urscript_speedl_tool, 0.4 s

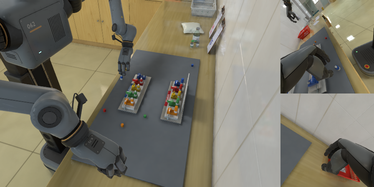R -83 504 248, 1 100 0, 93 -1 -37, 28, tips 17 24 123, 25 68 125, 6 69 124, -13 40 67. L -97 678 905, 0 100 1, 15 -1 99, 28, tips 17 -25 124, 26 -69 124, 6 -69 124, -13 -41 66. Base. Camera 755, 0 69 72, 100 0 0

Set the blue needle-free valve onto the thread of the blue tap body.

speedl(in_tool([0.000, 0.000, 0.000, 0.00, 0.00, 0.00]), a=5) # right
rq_move(181) # right
set_thumb([0.000, 0.000, 0.000]) # right
set_index([0.000, 0.000, 0.000]) # right
set_middle([0.000, 0.000, 0.000]) # right
set_ring([0.000, 0.000, 0.000]) # right
speedl(in_tool([0.027, 0.010, 0.016, 0.01, 0.00, -0.21]), a=5) # left
rq_move(180) # left
set_thumb([0.000, 0.000, 0.000]) # left
set_index([0.000, 0.000, 0.000]) # left
set_middle([0.000, 0.000, 0.000]) # left
set_ring([0.000, 0.000, 0.000]) # left
set_base([0.000, 0.000, -0.002])
